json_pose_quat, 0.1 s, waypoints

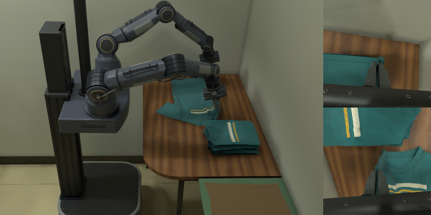R 627 -30 90, 26 0 -97, -97 -1 -26, 4. L 650 391 91, 24 38 -89, 97 0 26, 4. Base. Camera 267 -1585 1163, 4 82 -57, 100 -3 3
{"right": {"position": [0.627, -0.030, 0.090], "rotation": [0.093, -0.703, 0.699, -0.092], "gripper": 0.004}, "left": {"position": [0.650, 0.391, 0.091], "rotation": [0.045, -0.670, -0.706, -0.225], "gripper": 0.004}, "base": [0.000, 0.000, 0.000]}

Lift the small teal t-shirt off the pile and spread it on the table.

{"right": {"position": [0.654, -0.030, 0.065], "rotation": [0.092, -0.703, 0.699, -0.091], "gripper": 0.000}, "left": {"position": [0.678, 0.391, 0.065], "rotation": [0.041, -0.671, -0.704, -0.229], "gripper": 0.000}}
